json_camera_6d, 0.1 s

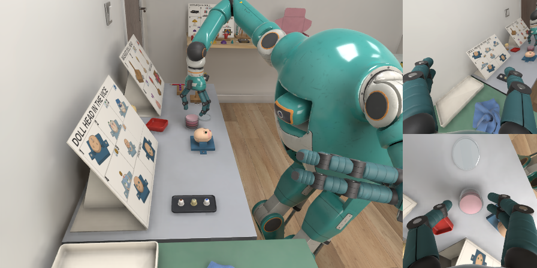R -28 -101 1217, -4 87 50, 83 31 -47, 66, tips 0 -42 146, 12 40 147, -12 40 146. L 157 38 401, -84 -24 48, 50 0 87, 126, tips 0 75 145, 12 -74 147, -12 -74 147. Base. Camera 1346, 3 -87 -50
{"right": {"position": [-0.028, -0.101, 1.217], "rotation": [0.558, -0.391, 0.732, 0.829, 0.308, -0.468], "gripper": 0.066, "thumb": [0.000, -0.042, 0.146], "index": [0.012, 0.040, 0.147], "middle": [-0.012, 0.040, 0.146]}, "left": {"position": [0.157, 0.038, 0.401], "rotation": [0.205, -0.972, -0.118, 0.499, 0.000, 0.867], "gripper": 0.126, "thumb": [0.000, 0.075, 0.145], "index": [0.012, -0.074, 0.147], "middle": [-0.012, -0.074, 0.147]}, "base": [0.000, 0.000, 0.000]}

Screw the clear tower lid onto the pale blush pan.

{"right": {"position": [-0.015, -0.113, 1.232], "rotation": [0.082, -0.497, 0.864, 0.996, 0.076, -0.052], "gripper": 0.066, "thumb": [0.000, -0.042, 0.146], "index": [0.012, 0.041, 0.147], "middle": [-0.012, 0.040, 0.146]}, "left": {"position": [0.157, 0.038, 0.401], "rotation": [0.204, -0.972, -0.118, 0.499, -0.001, 0.867], "gripper": 0.126, "thumb": [0.000, 0.075, 0.145], "index": [0.012, -0.074, 0.147], "middle": [-0.012, -0.074, 0.147]}, "base": [0.000, 0.000, 0.000]}
